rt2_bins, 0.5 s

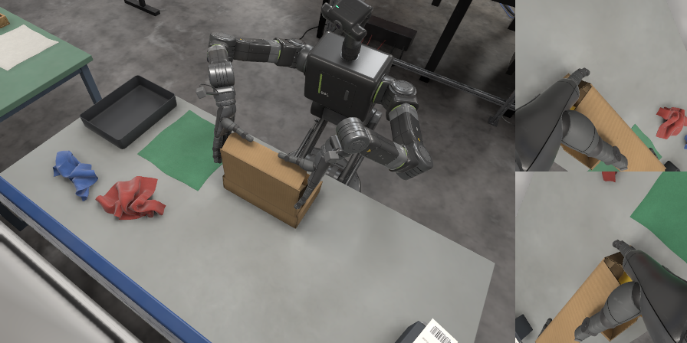R 638 -83 1087, 20 89 -41, 34 -45 -82, 96, tips 20 -13 123, 26 144 97, 4 154 102, -18 145 97, -39 124 84. L 638 82 1088, 23 -88 -41, -33 -47 82, 96, tips 20 13 123, 27 -143 96, 4 -155 101, -18 -149 93, -38 -126 81. Base. Camera 1175 321 1883, -50 -31 -80, -56 83 3

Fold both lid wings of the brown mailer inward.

0 111 128 126 129 108 128 0 128 128 128 128 128 128 128 128 128 128 128 128 130 127 130 111 128 126 127 108 128 0 128 128 128 128 128 128 128 124 123 128 126 126 129 133 135 128 128 128
